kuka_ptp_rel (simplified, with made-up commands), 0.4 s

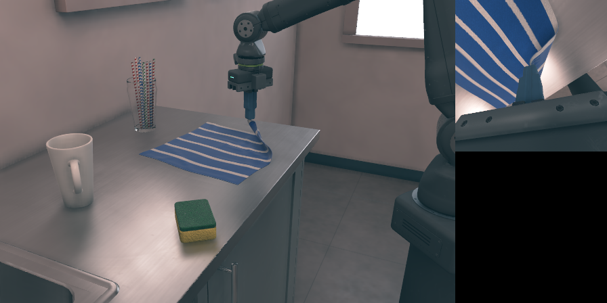R joints -46 26 89 0 66 32, 370 367 88, 0 0 -100, 25 -97 0, 0. Camera -647 786 446, 87 -30 -39, -33 -94 0

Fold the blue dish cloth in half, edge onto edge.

PTP_REL {A1 -5.53, A2 1.82, A3 -4.28, A4 -0.12, A5 2.30, A6 -10.40}
